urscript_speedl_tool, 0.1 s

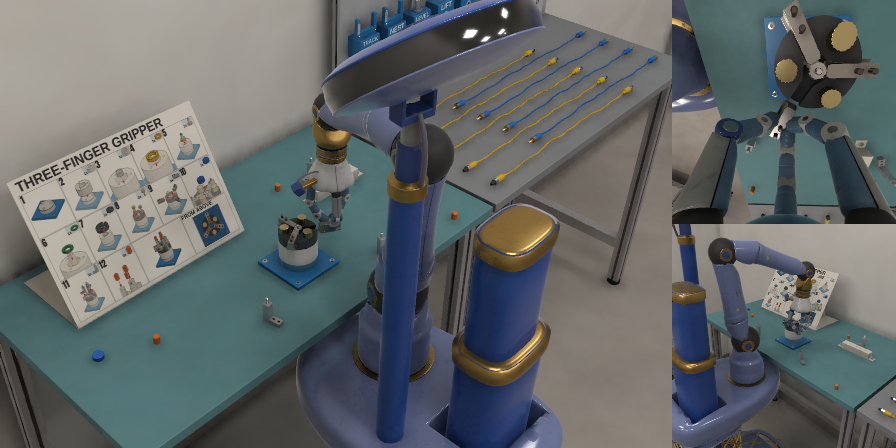R -2 1073 1418, -1 100 -5, -26 4 96, 6, tips 0 -14 146, 6 7 143, -4 8 143. Base. Camera 1170, 1 61 80, 100 -1 0

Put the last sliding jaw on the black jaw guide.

speedl(in_tool([0.014, 0.001, 0.004, -0.01, 0.05, 0.08]), a=5)
rq_move(222)
set_thumb([0.000, 0.000, 0.000])
set_index([0.000, 0.000, 0.000])
set_middle([0.000, 0.000, 0.000])
set_base([0.000, 0.000, 0.00])
